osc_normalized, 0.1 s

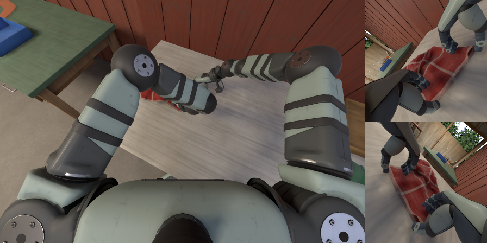R 582 -83 818, -5 10 -99, 42 91 7, 39, tips 12 13 104, 17 65 105, 3 65 106, -11 65 102. L 487 5 817, 12 -3 -99, -77 -63 -7, 39, tips 12 -14 105, 18 -65 105, 3 -66 105, -10 -66 102. Base. Head 0 64. Camera 117 -1 1401, 44 0 -90, 0 -100 0

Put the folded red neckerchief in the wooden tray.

[-0.002, 0.000, -0.005, 0.000, 0.000, 0.000, 0.03, 0.000, 0.000, 0.000, 0.000, 0.000, 0.000, 0.000, 0.000, 0.000, 0.000, 0.000, 0.000, 0.003, 0.000, -0.005, 0.000, 0.000, 0.000, 0.03, 0.000, 0.000, 0.000, 0.000, 0.000, 0.000, 0.000, 0.000, 0.000, 0.000, 0.000, 0.000, 0.000, 0.000, 0.000, 0.000, 0.000]
